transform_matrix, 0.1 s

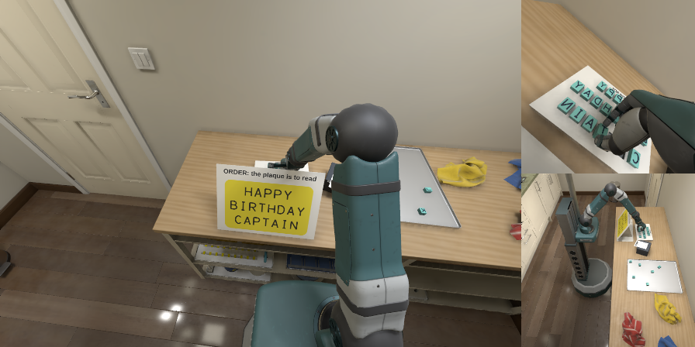R 575 153 38, -21 9 -97, 98 6 -20, 10, tips 15 29 124, 15 64 125, 6 44 72. Base. Camera 16 182 747, 63 7 -77, 12 -99 0
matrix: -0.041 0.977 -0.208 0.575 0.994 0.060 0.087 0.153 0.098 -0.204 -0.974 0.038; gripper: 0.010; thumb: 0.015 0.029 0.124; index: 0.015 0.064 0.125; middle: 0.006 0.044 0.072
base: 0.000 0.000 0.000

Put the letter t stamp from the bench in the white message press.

matrix: -0.041 0.977 -0.210 0.575 0.994 0.060 0.087 0.153 0.098 -0.205 -0.974 0.037; gripper: 0.000; thumb: 0.016 0.040 0.121; index: 0.016 0.055 0.122; middle: 0.006 0.044 0.069
